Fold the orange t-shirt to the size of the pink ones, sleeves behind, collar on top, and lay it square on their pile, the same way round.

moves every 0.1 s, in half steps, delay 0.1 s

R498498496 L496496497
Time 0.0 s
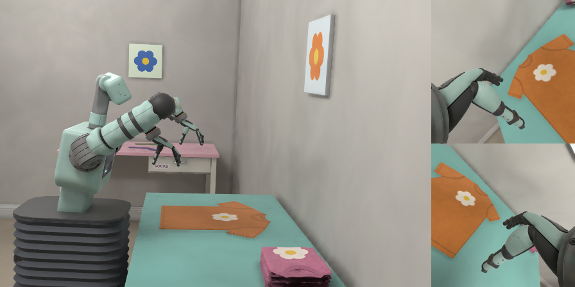C509 R453595736500600500600500503081t513490603i518589604m503590605e454532667 L474587825500600500400500497081t513510603i518411604m503411605e392571861

R504498487500502500500
R515496472500506500500
R526496458500508500500
R530496449500510500500
R534496443500512500500
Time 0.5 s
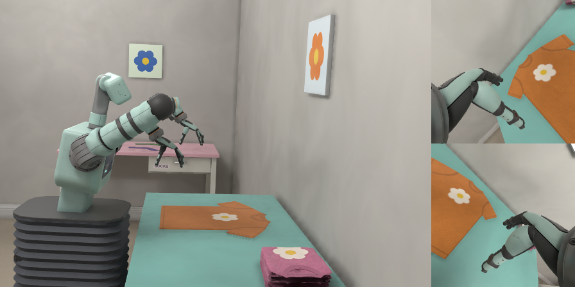C509 R458595729499600500600501498081t513490603i518589604m503590605e454533661 L474587825500600500400500497081t513510603i518411604m503411605e392571861

R538496438500514500500
R543496431499516498500
R546496427499516498500
R547496425500516500500
R550496421500518500500
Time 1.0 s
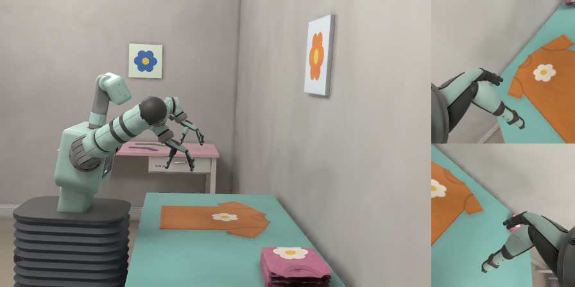C509 R470595711499600500599501484081t513490603i518589604m503590605e450535643 L474587825500600500400500497081t513510603i518411604m503411605e392571861

R551496420499518498500
R550496421499518498500
R549496424499516498500
R550496425499516498500
R546496427499516498500
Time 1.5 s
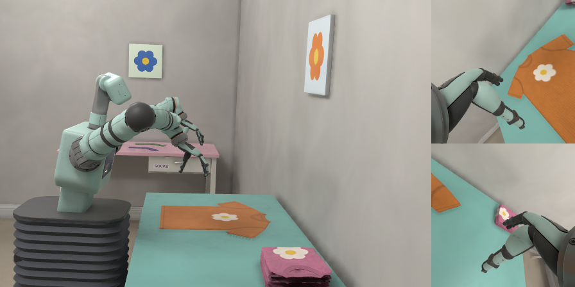C509 R485594689500600501595501468081t513490603i518589604m503590605e442539626 L474587825500600500400500497081t513510603i518411604m503411605e392571861

R542496432500514500500
R539496435500514500500
R535496442499514498500
R531496451499512498500
R526496458499508498500
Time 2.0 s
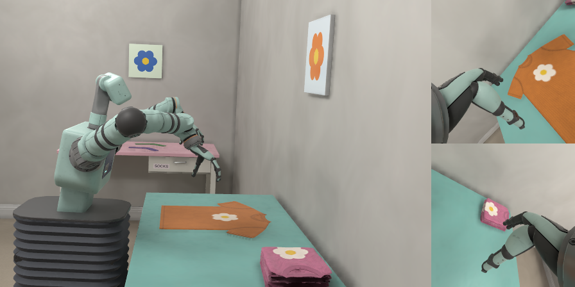C509 R496594672500600501589501455081t513490603i518589604m503590605e437542618 L474587825500600500400500497081t513510603i518411604m503411605e392571861

R517496471499506498500
R505498488
hold
hold
hold
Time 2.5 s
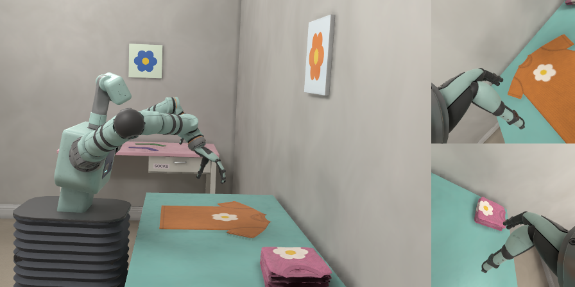C509 R500594667500600500588500452081t513490603i518589604m503590605e436543616 L474587825500600500400500497081t513510603i518411604m503411605e392571861

hold
R496496497
R496494497
hold
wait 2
B499503496
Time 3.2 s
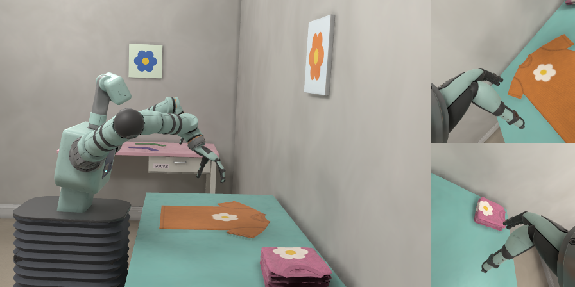C509 R500594667500600500588500452081t513490603i518589604m503590605e435543616 L474587825500600500400500497081t513510603i518411604m503411605e392571861

B496511485
L496498502 B492521471
B488531458
R492492511 B486540448
B484547439
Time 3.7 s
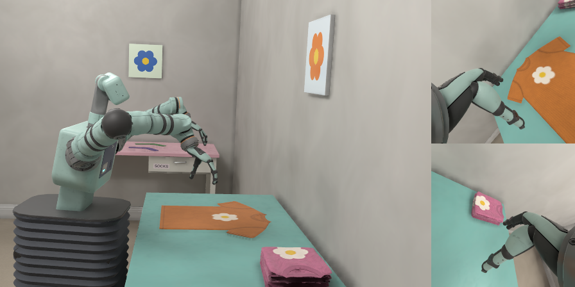C509 R491594664500600501584500445081t513490603i518589604m503590605e423543620 L479586823500600500400500506081t513510603i518411604m503411605e400571867

B483552432
B483554428
B483554428
B483552432
B484547438
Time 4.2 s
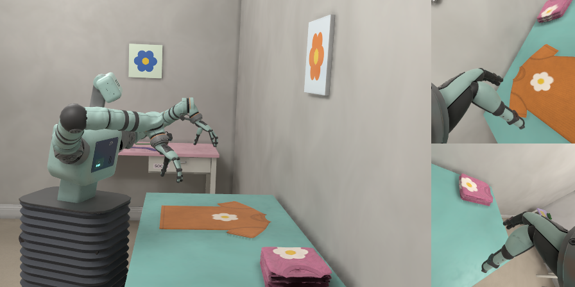C509 R463594664500600500567500425081t513490603i518589604m503590605e385543638 L492587821500600500405500531081t513510603i518411604m503411605e427571883

B486540447
B489532457
B492523470
B495512484
hold
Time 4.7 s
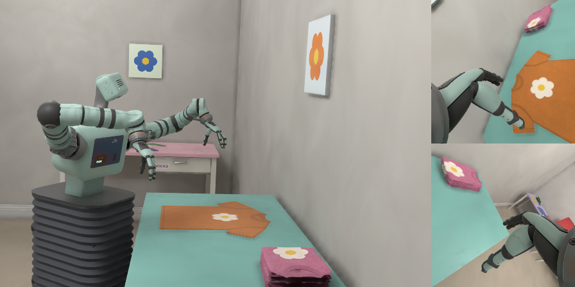C509 R443594669500600500551500414081t513490603i518589604m503590605e362543657 L501587818500600500413500549081t513510603i518411604m503411605e449570890

hold
hold
hold
hold
hold
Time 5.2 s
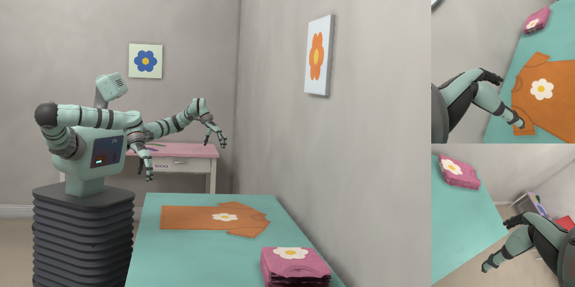C509 R442594668500600500551500414081t513490603i518589604m503590605e361543658 L501586816500600500413500549081t513510603i518411604m503411605e450571890

hold
hold
hold
hold
hold
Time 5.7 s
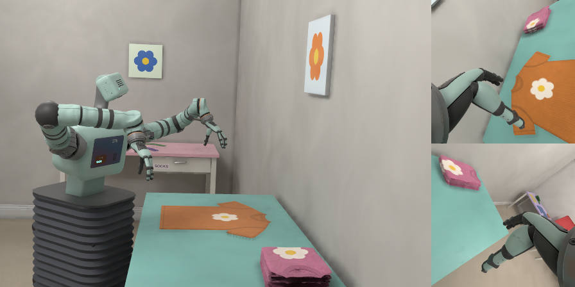C509 R442594668500600500551500414081t513490603i518589604m503590605e361543658 L501587817500600500413500549081t513510603i518411604m503411605e450571890

Le511516495
Le516526492
R500498509t500505501i500495501m500494500 L500500496500502500500t500495501i500505501m500506500
R504500525500502500500t500511501i500489501m500489500 L504506487502504499500t500489501i500511501m500511500
R507502539500504500500t500511501i500488501m500488500 L511508481503508496500t500489501i500512501m500512500e512492489
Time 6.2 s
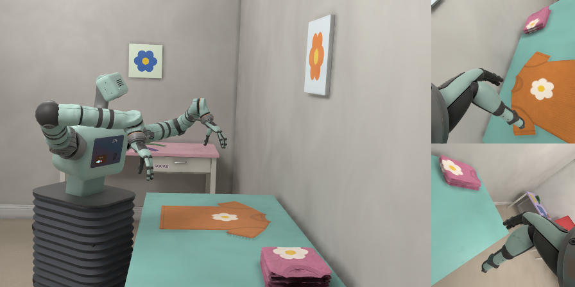C509 R442594669500600500551500414081t513491604i518588605m503588605e361543658 L501587816499600500413500550081t513509604i518412605m503412605e452574889

R508502547500504500500t500512500i500489500m500488500 L513512478502510495500t500488500i500511500m500512500
R508504552500504500500t500503500i500499500m500499500 L516516474502510495500t500497500i500501500m500501500
R510508555499504503500t501516500i500491500m500495500 L518518473504510495500t500484500i500509500m500505500
R510510560499504503500t500503500i500497500m500496500 L519520470504512495500t500497500i500503500m500504500
R511512566500506500500t500503500 L521522467504514494500t500497500
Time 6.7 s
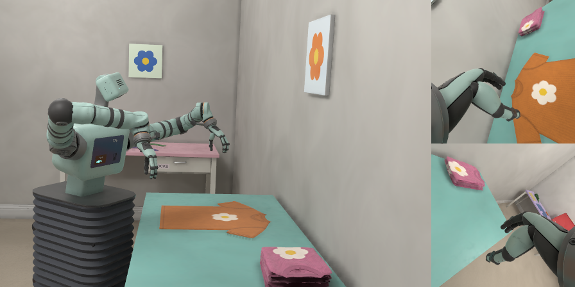C509 R445596682499600499547500412057t513505605i518574606m503576605e372540662 L506592810503600503418501557057t513495605i518426606m504424605e456572886

R513514570500506500500t500507499i500495500m500496500 L523526466504516494500t500493499i500505500m500504500
R512518572501506502500t500499500i500499500m500499500 L525530465504516494500t500501500i500501500m500501500
R510522573501506502500 L527532461503516492500
R511526575501506502500i500502500 L529536460504518491500i500498500
R509532576501508502500 L531538460505518493500
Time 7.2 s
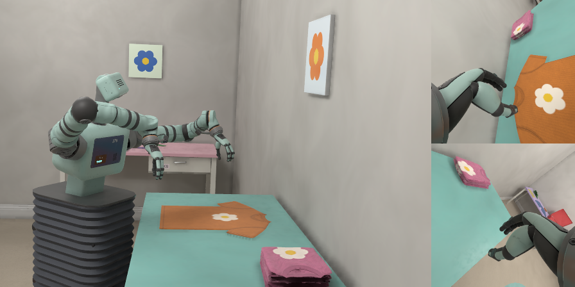C509 R449601702498600499542500409047t513510605i518569606m504571605e389539671 L514600800509599506427502569047t513489605i518431606m504429605e465582877

R509536576500508500500 L533540459505518493500
R509538576500506500500 L534544460506520490500e522558451
R507540575501508502500 L535548462506520490500
R506544573501508502500 L536550461506520490500
R505548572499508503500e555544560 L536552461506520490500e508530471
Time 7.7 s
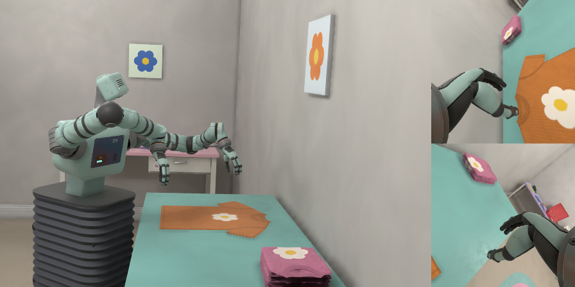C509 R452612724496600499535500406049t513509605i518570606m504571605e408544687 L525613789518598510442502581049t513491605i518430606m504429605e471596865

R503550568498508501500 L537552463504520491500e510544453
R502550566500508500500 L539552467506520490500
R500550563501508502500 L537554468506520490500
R498550557501506502500 L538554469506520490500
R498552553500506500500 L537552472504520491500
